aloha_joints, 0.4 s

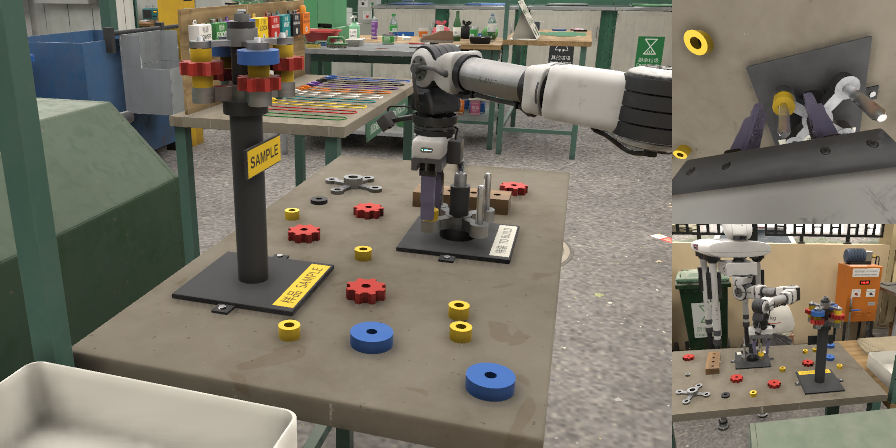R joints -35 95 88 93 85 91 139, 773 -110 917, 0 0 -100, -30 -95 0, 49. Torso joints 613. Base. Camera 903 983 1265, 2 -94 -33, -100 -2 0
[-0.615, 1.659, 1.537, 1.628, 1.480, 1.595, 2.428, 0.45, 0.613, 0.000, 0.000, 0.000]

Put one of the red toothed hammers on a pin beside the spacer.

[-0.487, 1.693, 1.524, 1.404, 1.452, 1.639, 2.474, 0.68, 0.613, 0.000, 0.000, 0.000]
